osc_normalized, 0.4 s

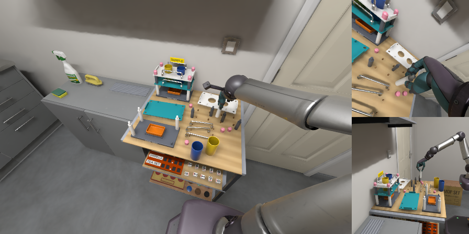R 575 101 1030, 4 0 -100, 100 -1 4, 11, tips 15 32 124, 24 57 125, 7 59 125, -10 41 57, -22 41 51. Base. Camera 17 176 1517, 64 19 -75, 28 -96 0

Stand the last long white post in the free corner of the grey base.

[-0.399, 0.429, -0.066, -0.003, -0.005, 0.001, 1.00, -0.002, -0.027, 0.013, 0.006, 0.016, 0.007, -0.003, 0.008, 0.003, 0.002, 0.011, -0.005, -0.003, 0.009, -0.009, 0.000, 0.000, 0.000]
